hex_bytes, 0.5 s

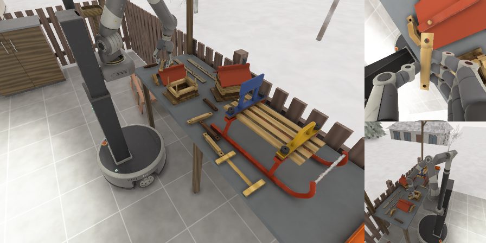R -153 671 1297, -23 97 2, 97 23 -6, 18, tips 0 -21 174, 30 20 178, 0 21 178, -30 21 178. Base. Camera 867, -1 69 72, 100 2 0

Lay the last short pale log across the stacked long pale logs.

3B0A507357996F9379F9B8007F380D8007F38018008008008007F2800800800800
